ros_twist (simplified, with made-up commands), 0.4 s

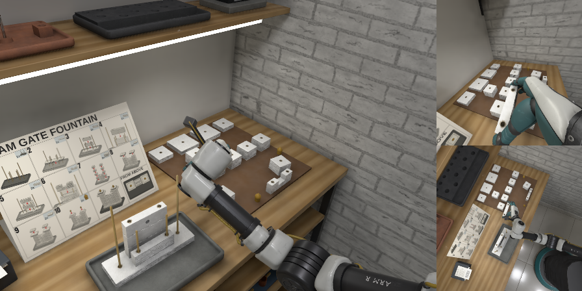R 623 -567 975, 59 -29 -76, -38 -92 5, 96, tips 15 -17 119, 22 111 121, 4 110 123, -12 106 122, -28 102 104. Base. Camera 333 190 1575, 26 -79 -56, -94 -35 6

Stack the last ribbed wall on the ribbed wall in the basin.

twist: {linear: {x: 0.067, y: 0.220, z: 0.121}, angular: {x: -0.11, y: 0.06, z: -0.05}}
gripper: {position: 0.096}
thumb: {thumb_x: 0.000, thumb_y: 0.000, thumb_z: 0.000}
index: {index_x: 0.000, index_y: 0.000, index_z: 0.000}
middle: {middle_x: 0.000, middle_y: 0.000, middle_z: 0.000}
ring: {ring_x: 0.000, ring_y: 0.000, ring_z: 0.000}
little: {little_x: 0.000, little_y: 0.000, little_z: 0.000}
cmd_vel: {linear: {x: 0.000, y: 0.000}, angular: {z: 0.000}}
